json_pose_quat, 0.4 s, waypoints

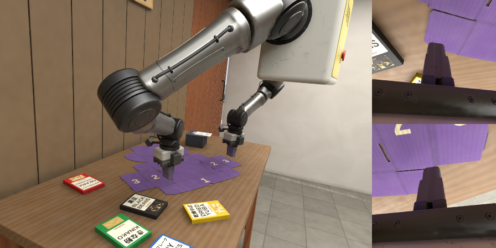R 281 -213 70, 5 2 -100, -26 -96 -4, 0. L 345 182 70, 4 -5 -100, -24 -97 4, 0. Base. Camera -136 803 424, 55 -81 -21, -82 -57 8
{"right": {"position": [0.281, -0.213, 0.070], "rotation": [0.015, -0.991, 0.132, -0.021], "gripper": 0.000}, "left": {"position": [0.345, 0.182, 0.070], "rotation": [0.024, 0.992, -0.120, 0.022], "gripper": 0.000}, "base": [0.000, 0.000, 0.000]}

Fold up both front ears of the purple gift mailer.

{"right": {"position": [0.223, -0.208, 0.073], "rotation": [0.000, -0.988, 0.152, -0.001]}, "left": {"position": [0.350, 0.200, 0.072], "rotation": [-0.001, 0.988, -0.152, 0.001]}}
